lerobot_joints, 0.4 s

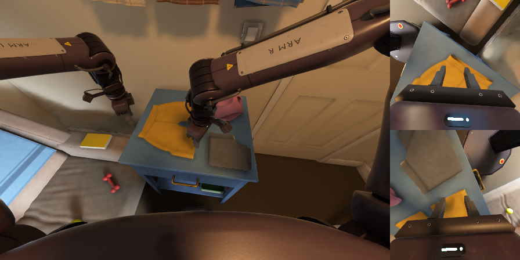R joints 130 12 -123 112 -54 27 130, 408 -26 126, 0 0 -100, -84 54 0, 45. L joints 126 40 -134 92 -70 26 67, 528 281 130, 0 0 -100, 94 35 0, 45. Torso joints 660. Base. Camera 130 0 562, 60 -1 -80, -2 -100 0
{"right_j1.pos": 129.7, "right_j2.pos": 12.4, "right_j3.pos": -122.9, "right_j4.pos": 112.4, "right_j5.pos": -54.4, "right_j6.pos": 27.5, "right_j7.pos": 130.2, "right_grip.pos": 41, "left_j1.pos": 126.0, "left_j2.pos": 40.2, "left_j3.pos": -134.2, "left_j4.pos": 92.4, "left_j5.pos": -69.8, "left_j6.pos": 25.8, "left_j7.pos": 67.0, "left_grip.pos": 41, "t1.pos": 659.7, "forward.pos": 0.0, "left.pos": 0.0, "turn_left.pos": 0.0}

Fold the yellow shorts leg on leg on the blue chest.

{"right_j1.pos": 126.3, "right_j2.pos": 6.5, "right_j3.pos": -124.5, "right_j4.pos": 109.5, "right_j5.pos": -50.7, "right_j6.pos": 24.6, "right_j7.pos": 121.7, "right_grip.pos": 41, "left_j1.pos": 120.4, "left_j2.pos": 41.4, "left_j3.pos": -131.4, "left_j4.pos": 93.3, "left_j5.pos": -68.3, "left_j6.pos": 20.9, "left_j7.pos": 54.7, "left_grip.pos": 41, "t1.pos": 659.6, "forward.pos": 0.0, "left.pos": 0.0, "turn_left.pos": 0.0}
